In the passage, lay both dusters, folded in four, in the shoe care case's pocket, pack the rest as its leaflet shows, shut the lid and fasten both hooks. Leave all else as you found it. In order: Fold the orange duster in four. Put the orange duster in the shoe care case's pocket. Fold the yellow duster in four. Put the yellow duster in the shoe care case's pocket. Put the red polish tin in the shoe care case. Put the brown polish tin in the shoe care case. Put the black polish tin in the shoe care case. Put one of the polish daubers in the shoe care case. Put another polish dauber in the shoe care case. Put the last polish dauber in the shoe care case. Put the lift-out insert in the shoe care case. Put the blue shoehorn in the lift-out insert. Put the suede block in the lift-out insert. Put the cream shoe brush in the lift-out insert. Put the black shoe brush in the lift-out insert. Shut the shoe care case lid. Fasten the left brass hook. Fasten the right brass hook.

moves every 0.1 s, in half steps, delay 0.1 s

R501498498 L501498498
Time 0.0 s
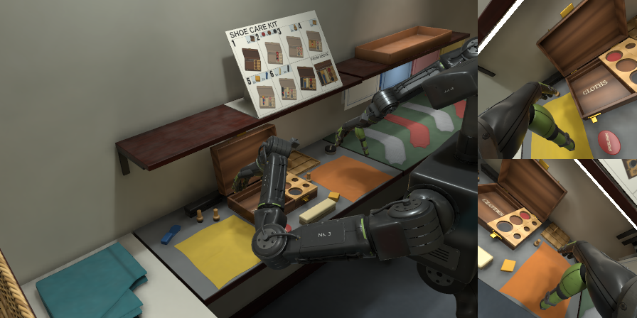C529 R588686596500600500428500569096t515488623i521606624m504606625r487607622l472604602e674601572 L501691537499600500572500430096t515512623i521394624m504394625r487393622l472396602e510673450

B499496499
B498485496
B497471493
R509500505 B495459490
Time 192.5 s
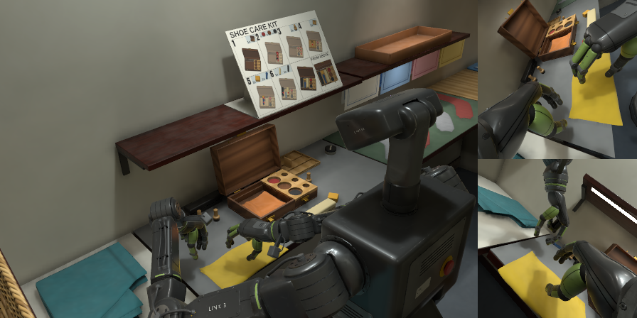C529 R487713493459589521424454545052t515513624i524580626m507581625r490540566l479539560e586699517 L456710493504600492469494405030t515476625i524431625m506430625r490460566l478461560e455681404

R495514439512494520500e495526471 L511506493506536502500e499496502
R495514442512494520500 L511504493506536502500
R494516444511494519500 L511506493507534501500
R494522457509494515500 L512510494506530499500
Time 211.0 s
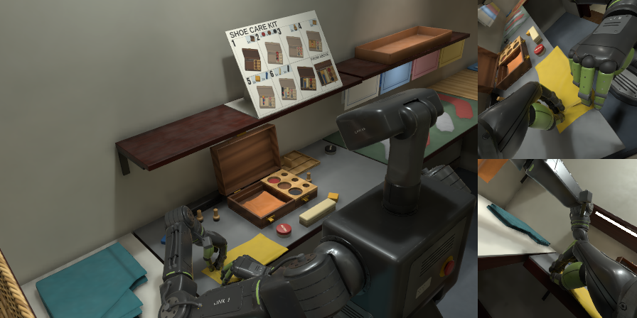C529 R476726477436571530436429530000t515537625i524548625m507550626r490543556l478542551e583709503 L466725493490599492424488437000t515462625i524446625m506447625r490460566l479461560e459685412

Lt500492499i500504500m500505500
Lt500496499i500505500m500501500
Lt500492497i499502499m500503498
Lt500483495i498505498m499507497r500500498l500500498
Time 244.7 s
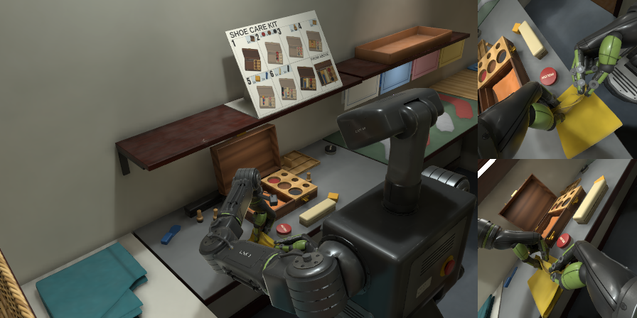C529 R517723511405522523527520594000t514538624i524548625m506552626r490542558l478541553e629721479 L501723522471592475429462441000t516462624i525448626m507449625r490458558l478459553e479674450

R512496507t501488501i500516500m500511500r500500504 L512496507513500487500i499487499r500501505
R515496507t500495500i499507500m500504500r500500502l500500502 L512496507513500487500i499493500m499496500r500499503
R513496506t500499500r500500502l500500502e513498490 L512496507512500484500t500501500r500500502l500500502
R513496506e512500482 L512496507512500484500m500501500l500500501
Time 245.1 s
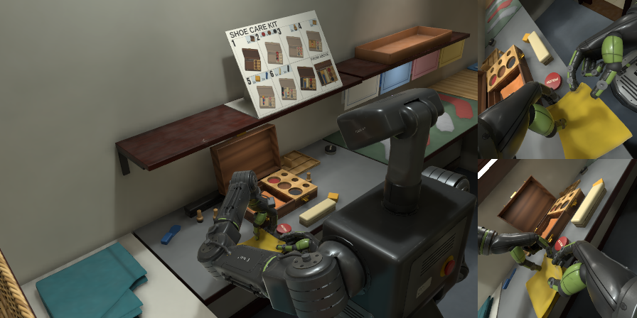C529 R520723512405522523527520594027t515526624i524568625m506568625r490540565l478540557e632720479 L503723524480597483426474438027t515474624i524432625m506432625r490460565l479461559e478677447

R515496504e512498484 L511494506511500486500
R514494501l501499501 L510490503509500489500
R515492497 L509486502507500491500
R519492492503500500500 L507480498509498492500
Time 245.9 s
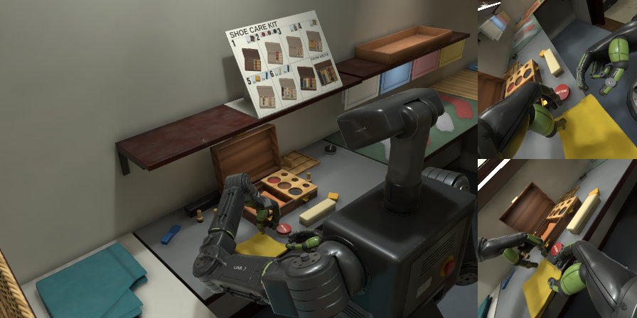C529 R527721511405524522526516595027t515526624i524567625m506568625r490540566l479539559e640718475 L508717526497600497426496433026t515474624i523432626m506433625r490460566l479461560e474681442

R517490475515492491500 L496460486509484492500e476500473
R515492481512494492500 L497468488506488492500e481498479
R510494488508496493500 L499478492505492494500
R505496494 L499488494
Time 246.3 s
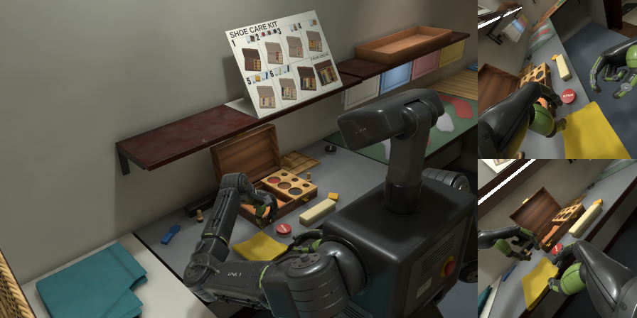C529 R531720506406528519521504598027t515526624i524567625m506568625r490540566l479539559e645716476 L507709523503600504434505425026t515474624i523432626m506433625r490460566l479461560e469681436

hold
R500498497502500501500
hold
hold
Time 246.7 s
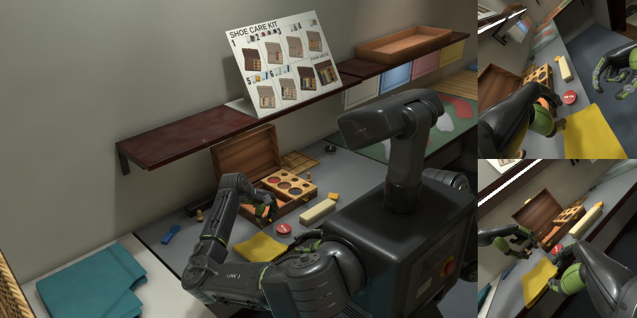C529 R532719506406529519520502598027t515526624i524567625m506568625r490540566l479539559e646716476 L507708523505600505436507424026t515474624i523432626m506433625r490460566l479461560e469682435

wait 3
L497498498
R500498497
L500498497
hold
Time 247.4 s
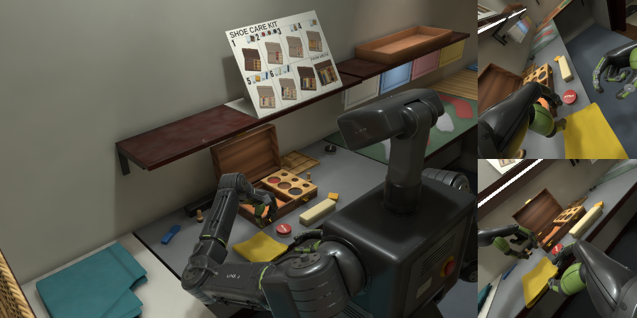C529 R532719505406528519520502598027t515526624i524567625m506568625r490540566l479539559e645716475 L507708523505600505435507424026t515474624i523432626m506433625r490460566l479461560e469682435

hold
R500500497
Re501490506 L500500497e500496497
R500500500e501482506 Le501492496
R500500500e503476500 Le504488495
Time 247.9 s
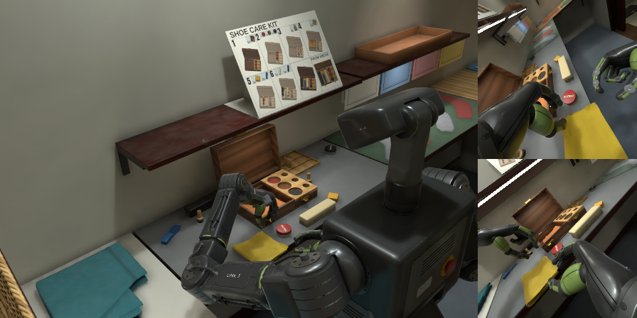C529 R531720505406528519520502598027t515526624i524567625m506568625r490540566l479539559e645715476 L507708523505600505435507424026t515474624i523432626m506433625r490460566l479461560e469681435

Re502472494 L501500498e505486494
Re502468494 Le505482494
Re501464496 Le506482492
Re499462494 Le508480493
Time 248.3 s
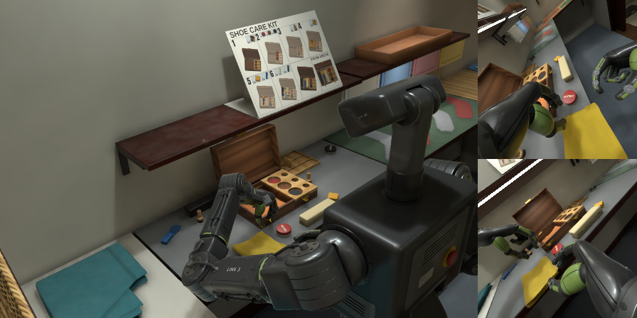C529 R531720506406528519520502598027t515526624i524567625m506568625r490540566l479539559e646709475 L507708523505600505435507424026t515474624i523432626m506433625r490460566l479461560e470678434

Re498462493 Le508478493
Re497462495 Le508476493
Re495464496 Le508476493
R500498500e495466496 Le508478493
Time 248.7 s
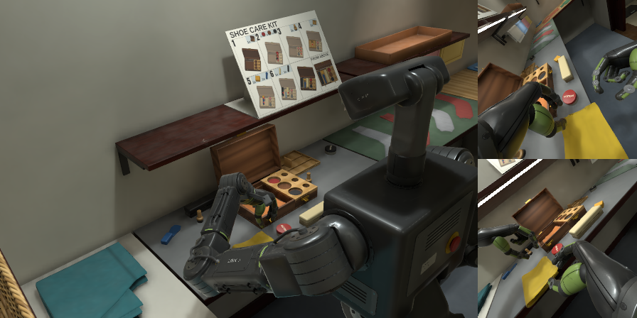C529 R531720505406528519520502598027t515526624i524567625m506568625r490540566l479539559e645701474 L507708523505600505435507424026t515474624i523432626m506433625r490460566l479461560e471673432

Re495472496 L500498497e507482495
Re496478499 Le505484497
Re496484499 Le504488498
R500496497 L501496498
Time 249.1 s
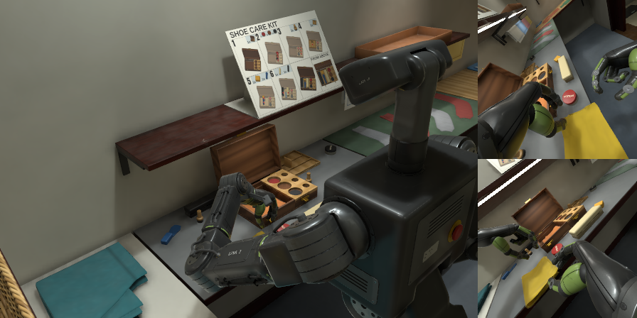C529 R531720506406528519520502598027t515526624i524567625m506568625r490540566l479539559e644694473 L507708523505600505435507424026t515474624i523432626m506433625r490460566l479461560e473669431

hold
hold
hold
hold
hold
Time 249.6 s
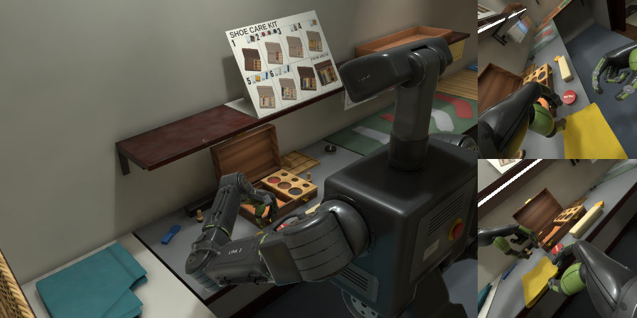C529 R531720506406528519520502598027t515526624i524567625m506568625r490540566l479539559e644693473 L507708523505600505435507424026t515474624i523432626m506433625r490460566l479461560e473668431

R500498497505498497500t500488500i500512500m500511500 L498496493503496500500t500511500i500489500m500489500
R498500499511494493500 L497496485507490498500t500512500i500488500m500488500
R496500499517490488500i500509500m500509500 L496498476512484494500
R494500498522488485500 L497498469513480493500
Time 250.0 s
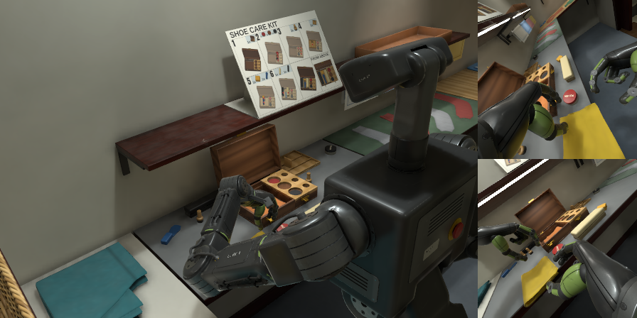C529 R531720506407531518517496598047t515516624i524578625m506578625r490540566l479539559e644693474 L507708521505599509439510421046t515483624i523422626m506422625r490460566l479461560e472669429

R493500499527488483500 L495498465515478491500
R494502501527486483500 L493498467516478492500
R494502501527486483500 L493498467516478492500
R494502501527486483500 L496496466516478492500
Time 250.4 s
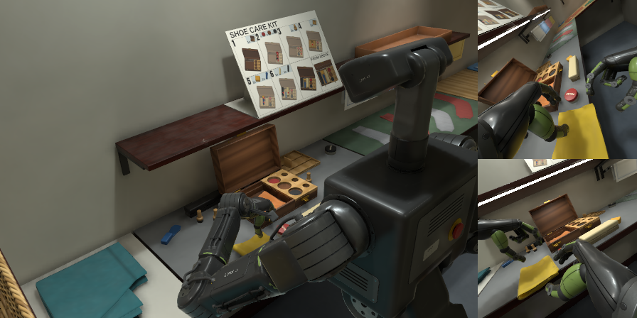C529 R530721506410540515505475597050t515514624i524579625m506579625r490540566l479539559e644693478 L505708515509597522454523414050t515486624i523420626m506421625r490460566l479461560e470675415

R494502498527486483500e498490524 L496498466515478491500
R494502498528486484500 L496500466515478491500
R493502499528486484500 L496502466516478492500
R494504501527486483500 L496504466517476495500
